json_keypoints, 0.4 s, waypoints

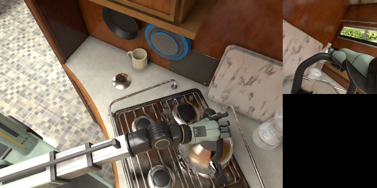R 636 554 215, 47 47 -75, 69 33 64, 0, tips 55 100 78, 22 59 92, 5 50 81, -12 54 85. Camera 557 191 971, -27 41 -87, 87 50 -3
{"arm": {"points": [579.6, 497.5, 304.5, 629.1, 550.7, 208.5, 643.0, 557.2, 221.4], "thumb": [54.9, 99.8, 78.1], "index": [22.4, 59.5, 91.8], "middle": [4.7, 49.6, 80.8], "ring": [-12.0, 54.2, 85.0]}}

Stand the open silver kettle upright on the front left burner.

{"arm": {"points": [587.6, 501.4, 308.1, 637.0, 554.8, 212.1, 650.9, 561.3, 225.0], "thumb": [54.7, 99.9, 78.2], "index": [22.3, 55.4, 87.0], "middle": [4.7, 46.9, 74.8], "ring": [-12.1, 50.8, 80.1]}}
